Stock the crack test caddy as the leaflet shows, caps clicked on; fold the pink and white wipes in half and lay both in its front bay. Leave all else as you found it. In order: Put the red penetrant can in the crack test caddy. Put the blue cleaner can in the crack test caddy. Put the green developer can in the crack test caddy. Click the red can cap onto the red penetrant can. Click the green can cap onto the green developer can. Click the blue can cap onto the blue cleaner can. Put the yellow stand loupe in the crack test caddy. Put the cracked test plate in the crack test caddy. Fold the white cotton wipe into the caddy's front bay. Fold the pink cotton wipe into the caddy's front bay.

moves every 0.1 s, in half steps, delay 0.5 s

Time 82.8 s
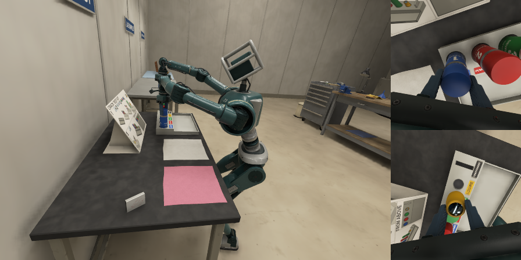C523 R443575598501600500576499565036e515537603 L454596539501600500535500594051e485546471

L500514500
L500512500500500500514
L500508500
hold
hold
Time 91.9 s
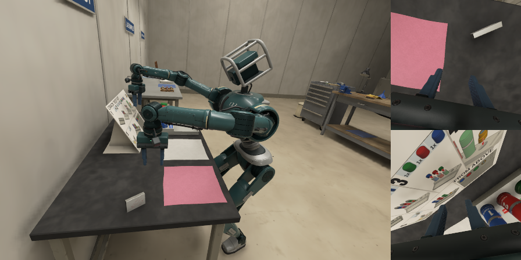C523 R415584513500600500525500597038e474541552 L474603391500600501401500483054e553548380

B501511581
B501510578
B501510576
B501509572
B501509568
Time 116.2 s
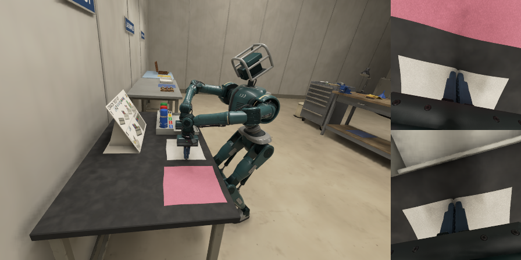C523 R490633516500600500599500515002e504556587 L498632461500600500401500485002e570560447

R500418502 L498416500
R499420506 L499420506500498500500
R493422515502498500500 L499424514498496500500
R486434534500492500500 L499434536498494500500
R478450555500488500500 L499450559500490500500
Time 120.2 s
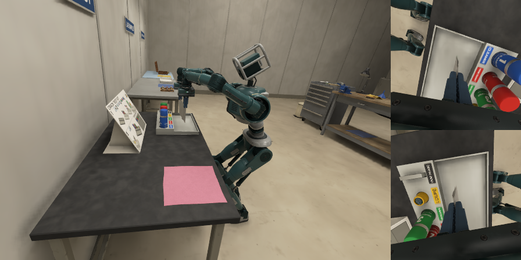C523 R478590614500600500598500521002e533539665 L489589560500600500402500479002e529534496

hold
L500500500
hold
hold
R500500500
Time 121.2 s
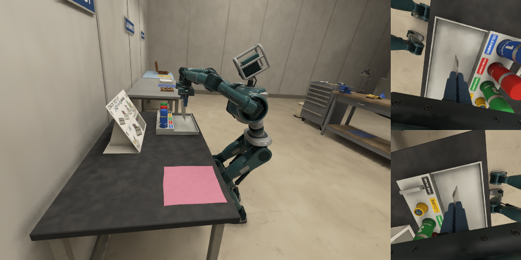C523 R479590618500600500598500518002e536539667 L489589564500600500402500482002e526534498

hold
hold
hold
hold
hold
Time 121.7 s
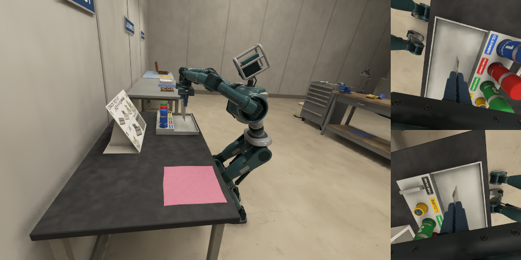C523 R479590618500600500598500518002e536539667 L489589564500600500402500482002e526534499

hold
hold
hold
hold
R482500499 L482500499
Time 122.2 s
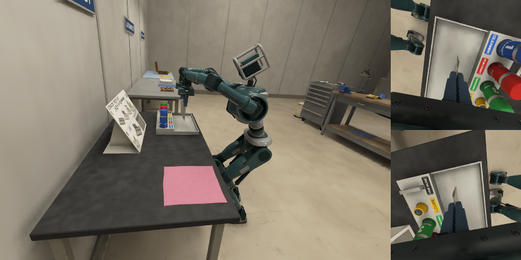C523 R479590618500600500598500518002e536539667 L489589564500600500402500482002e526534499

R464500497 L462500497
R446506496500502500500 L444506494500502500500
R440512495 L436514494
R452526497 L450528495
R470540499 L472542497
R486548499 L488550500500502502500
R496550499499502504500 L494550499499502504500
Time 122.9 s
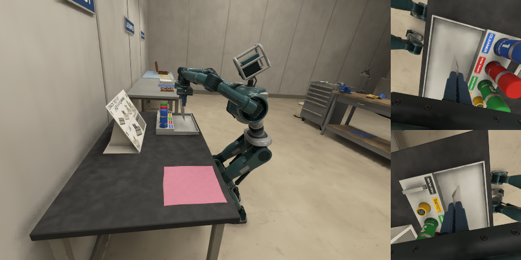C523 R474590618500600500598500518002e532540662 L483588563500600500402500482002e525536502

R504548501499502506500 L504548499499500506500
R512544502499500508500 L512542502499500508500
R517540505498500510500 L520540504498500510500
R523538506497500514500e521502538 L526538505498500512500
R530534505497500516500 L530534503497500516500e507486485
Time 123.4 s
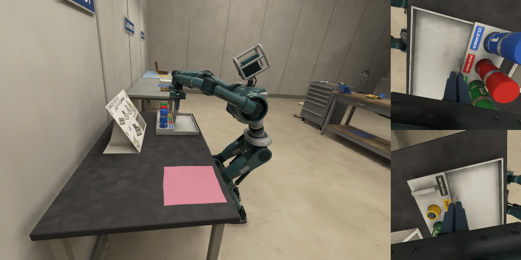C523 R465600617500600500599500517002e528545659 L474598563499600500401499483002e522543504

R531530506497500516500 L532530504497500518500
R531530506497500518500 L534528504497500518500
R531530506497500518500 L534530504497500516500
R533530506497500518500 L533530506497500516500
R531528506497500516500 L531528506497500518500
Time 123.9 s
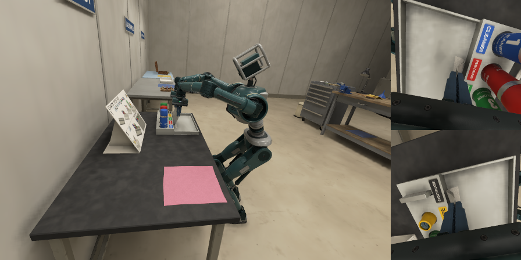C523 R469611618489599499598511517002e533547668 L478610564490599499402490483002e522543500

R531528508497500516500 L531528506497500518500
R531530508497500518500 L532528504497500518500
R533530506497500518500 L534528504497500518500
R531528506497500516500 L533528506497500518500
R528526505497500516500 L530526505495500515500
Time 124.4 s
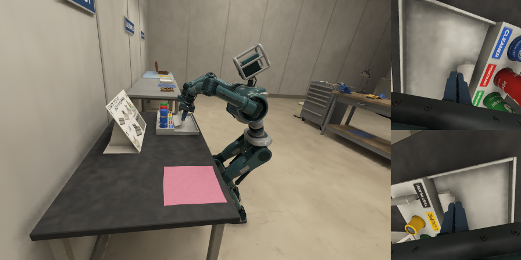C523 R478619619473596496595527516002e540550678 L487618565473596496405473483002e523540500

R524522504497500514500 L524522504496500511500e501496531
R514512503 L514514501499500508500
hold
hold
hold
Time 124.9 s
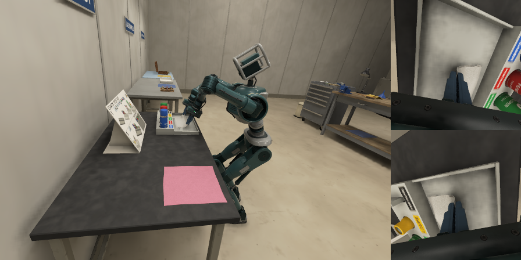C523 R486627620458590493589543516002e547555686 L496626566457590494411457485002e523538506

hold
R500500502500500500518 L500500500500500500518
hold
R500500500
hold
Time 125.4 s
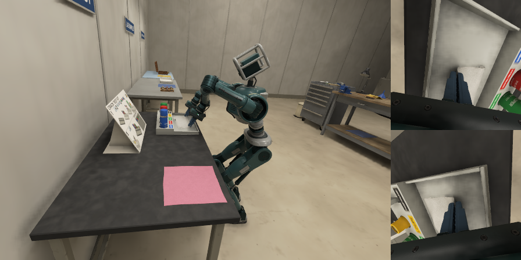C523 R489629621454588492587547515002e548556687 L498628567453588493413453485002e523538508

hold
hold
hold
R508486501 L508486501
R516470501 L514470503
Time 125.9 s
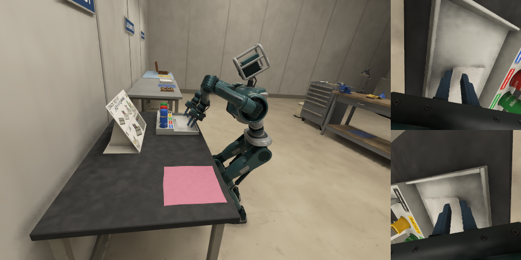C523 R489629621454588492587547515020e549557688 L498628567453588493413453485020e523538508

R528452501500502500500 L520452500500502498500
R538442495500504498534e521472508 L518444491499504496534
R552450473499512492500e498464489 L491452472498512489500
R562468450497522483500e470462466 L462470450497522483500
R560484438497526481500 L446488441497526481500
R556494439497524481500 L447496446497524483500
R543500455497518485500 L459498458498518487500
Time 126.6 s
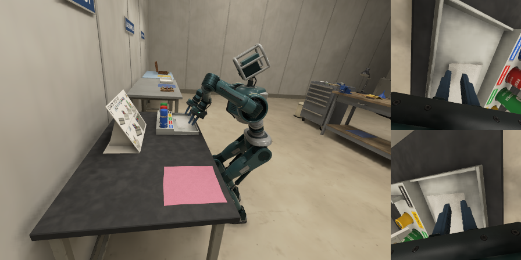C523 R493621621454588493587547514020e553553690 L502620567454588493413453486020e526532505

R528500469498512489500 L473498471497512493500
R515500484499506496500 L486500485
hold
L500500500500500500500
hold
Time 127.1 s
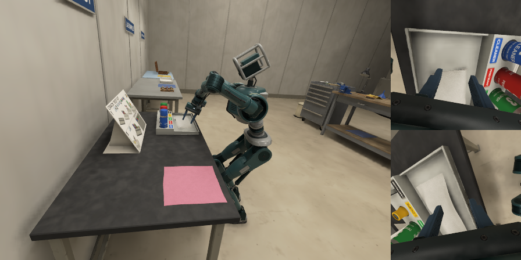C523 R508615607465594498594535496054e543545679 L491614554466594499406466505054e529535487

B500500501
B502503506
B505508517
R498500498 B509514530
B512520542
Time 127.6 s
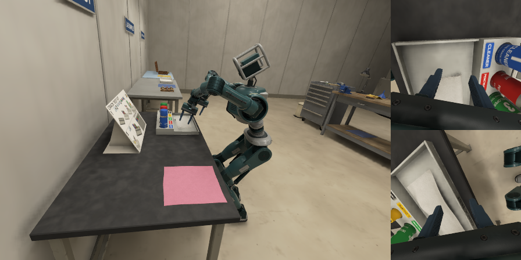C523 R511615605468595499594532491054e541544677 L489614551468595499406468508054e529536485

B514525552
R500500498 B516530560
B518533567
B519535573
B520537576
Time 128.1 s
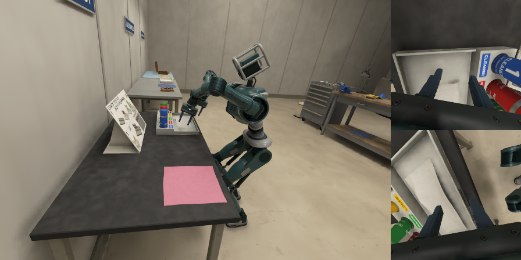C523 R506615594468595496595532498054e529544666 L488614540468595497405468502054e533536474

B520537576
B520537576
B519535573
B517533567
B516529560
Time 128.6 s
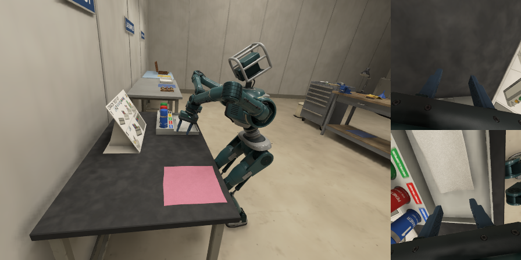C523 R495615551470595489592532521054e498544624 L490614493470595489408468479054e551536439

B514524551
B511519541
B508514530
B505508518
hold
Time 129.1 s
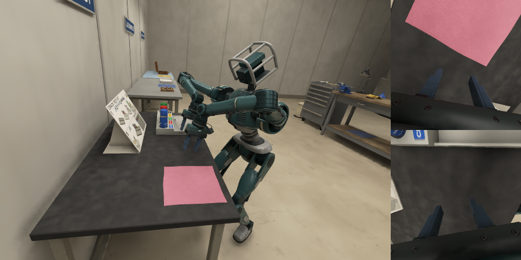C523 R495615501474595481583532545054e479544574 L506614445474595482417468455054e579536410

hold
hold
hold
hold
R501500486502504498500 L499500486502504498500
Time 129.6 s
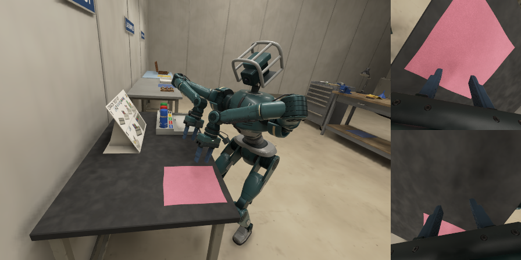C523 R499615480476595478577532555054e475544555 L517614425476595479423468445054e590536402

R503498472503510494500 L496500469503510494500
R505498450506516491500 L496500446506516491500
R506498436506522487500 L493498430506520487500
R510498423509524483500 L491500415509524483500
R509498418509526483500 L492500409509528483500
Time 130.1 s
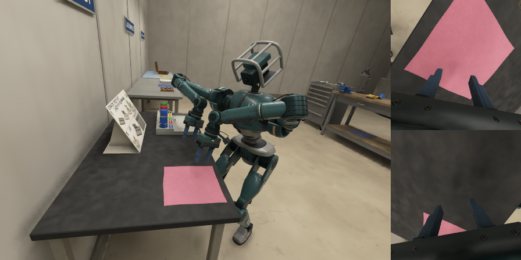C523 R499615481476595478578532554054e475544554 L517614426476595479422468446054e591536401

R510496414509528483500 L493498405509530483500
R510496414507528483500 L493498407509528483500
R510496423507526485500e528508424 L491498415509526485500
R509496430506522487500e529508432 L492498421506524487500
R506496444506518489500 L495498440504518489500
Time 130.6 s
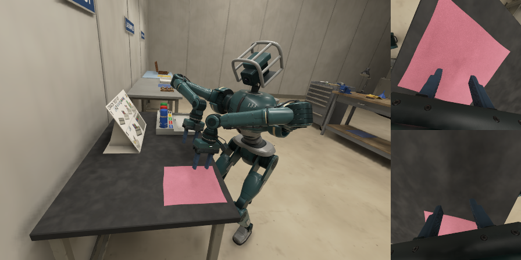C523 R501614464485598489589519541054e477544534 L515614408485598489411481459054e594544396

R503498462503512492500 L497500459503512492500
R501500482 L498500479501508496500
hold
R500500500
hold
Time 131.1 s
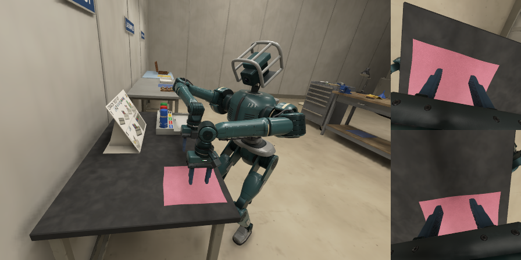C523 R503613444497600499598503519054e484547514 L513613385497600499402497481054e587551397

L500500498
hold
hold
R498500502
hold
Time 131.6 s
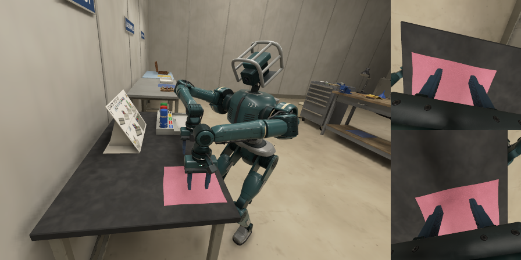C523 R503613440500600500599500516054e485548512 L512613381500600500401500485054e585552398

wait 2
R500514500 L500514502
R500532498 L497530506
R501552496500502498500 L496548511
R501562494 L497558514
R501560496 L497558514
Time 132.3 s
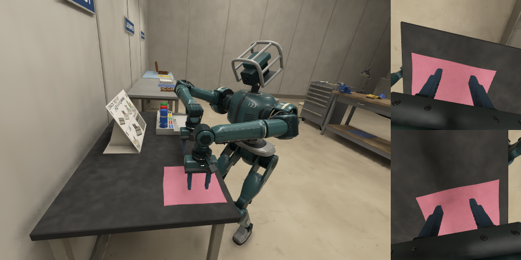C523 R503613440500600500599500516054e485548512 L512613381500600500401500485054e585552398

R501554496 L498548510
R500540498 L499536506
R500530500 L500528502
R498522500 L500522502
R500520500 L500518502
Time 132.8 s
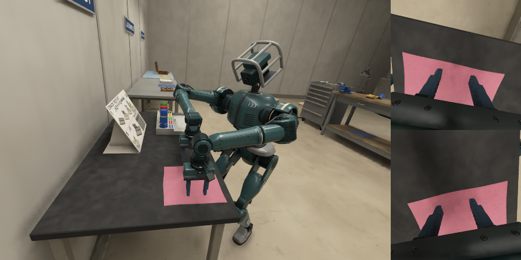C523 R503626439501600500599499515054e484555510 L511626384500600500401500485054e584558398

R500512500 L500512500
R500510500 L500512500
R500510500500500500490 L500512500500500500490
R500510500500500500490 L500512500500500500490
R498510500500500500490 L500512500502500500490
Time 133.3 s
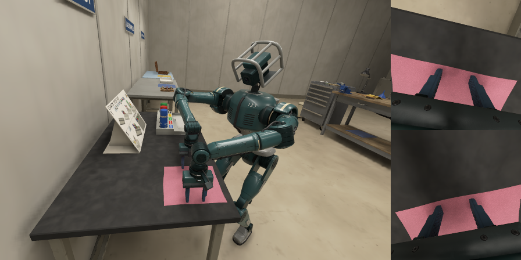C523 R503634439500600500599500515054e484559509 L511632385500600500401500485054e583561397

R498510500502500500490 L498512500502500500490
R498510500502500500490 L498512500500500500490
R498510500500500500490 L498512500500500500490
R498510502500500500490 L500512500500500500490
R498510502500500500490 L500512500502500500490
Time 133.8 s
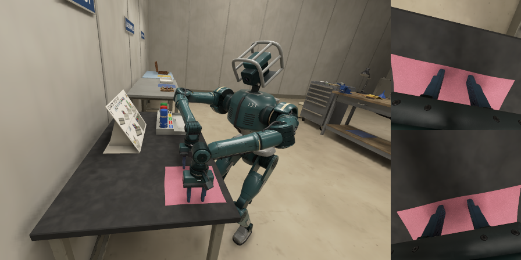C523 R503634439500600500599500515043e484559509 L511632385499600500401499485042e584561397

R498510502500500500490 L500512500502502498490
R496510501500500500491 L498512498500500498491
R498510502502500500492 L500512500500500500493
hold
hold
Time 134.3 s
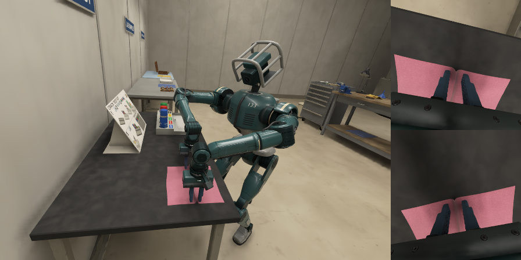C523 R504634439500600500599500515018e484559509 L511632385499600500401499485018e584561397

L500512500500500498495
hold
hold
hold
hold
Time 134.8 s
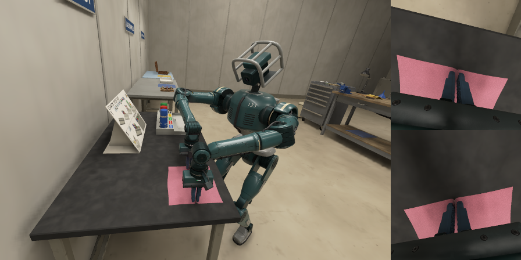C523 R503634439500600500599500515007e484559509 L511632385499600499401499485006e583561397

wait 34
R498492500 L500494500
R498472500 L500472498e502482500
R500440500500502500495 L498442498e506468503
R502420502 L500418500e503458505
R500414500 L500412500e505456507
R500414500 L500412500
R500412500e511452508 L500412500
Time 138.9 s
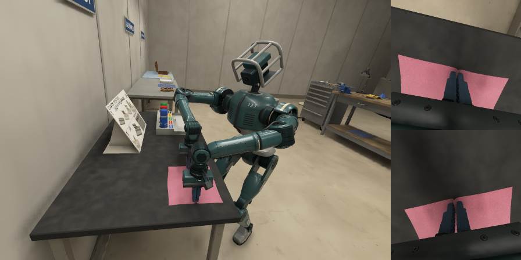C523 R503632439500600500599500515006e484558509 L511630384500600500401500485002e584560397

R500412502500498500500 L500412502
R494414509500494500500 L502416511500496500500
R486420520500490500500 L504422521500490500500
R475440534500482500500 L511440543500480500500
R465464546500474500500 L514462559500474498500
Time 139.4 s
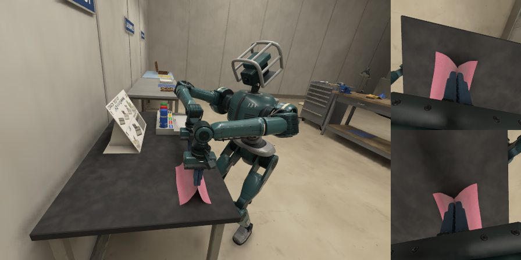C523 R503608439500600500599500514002e486546512 L511607385500600500401500485002e585548399

R460484552502470500500 L516482568500470498500
R460496550502470500500 L514496570502470500500
R461500548500468500500 L513500572502470500500e517476505
R461500546500470500500 L513500574502470500500
R463500544500470500500 L513500576500470500500
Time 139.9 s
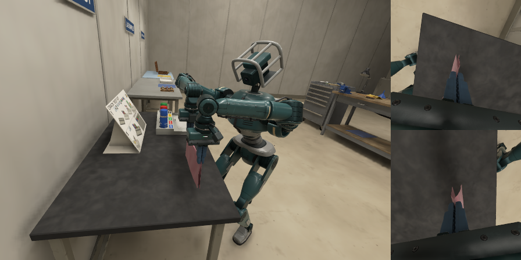C523 R498590446500600499596500527002e484539520 L514589393500600499404499472002e588539401

R466502543502470500500 L513500576500468500500
R466502543502470500500 L510500577500468498500
R466500543500470500500 L510500579502470498500
R466500541500470500500e492504543 L508500581502470500500
R469500537500470500500 L508500581500470500500
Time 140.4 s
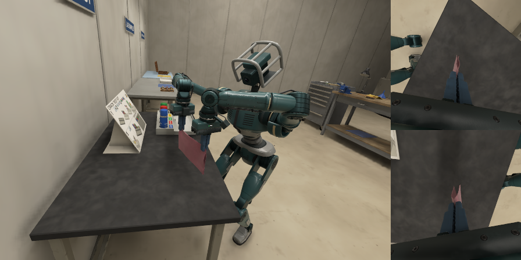C523 R488589459501600499584500554002e478541533 L517588413499600500416499446002e592533403

R471500537500470502500 L507500583500470500500e484470532
R471502535502472502500 L504500578500472500500e484470534
R477500528502476500500 L503500564500476500500
R485500518500484500500 L502500545502482500500
R492500509500492500500 L502500525
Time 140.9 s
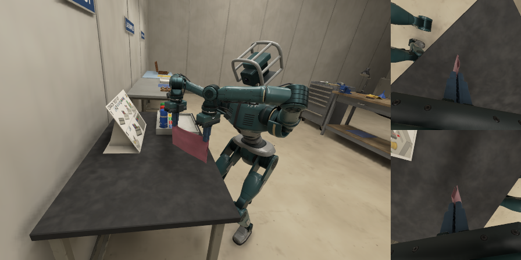C523 R479590470501600500566500575002e476543545 L520588434500600500435500424002e590527408

hold
hold
hold
hold
hold
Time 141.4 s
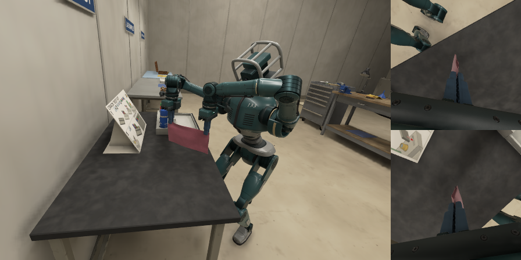C523 R473590477500600500551500586002e475545551 L521588449500600500450500414002e587522414

L498500502
hold
hold
L500500500500498500500
hold
